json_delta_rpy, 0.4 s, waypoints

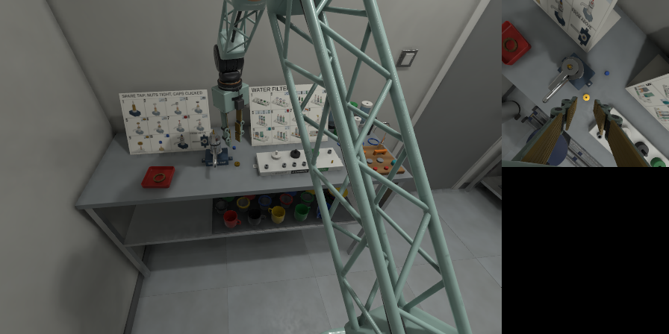R 854 196 157, 0 1 -100, 59 -81 0, 44. Camera 62 201 737, 72 -8 -69, -10 -99 0

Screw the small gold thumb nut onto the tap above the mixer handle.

{"arm": {"position": {"x": -4.8, "y": -10.0, "z": -125.1}, "rotation": {"roll": -0.1, "pitch": 0.1, "yaw": 9.7}}}
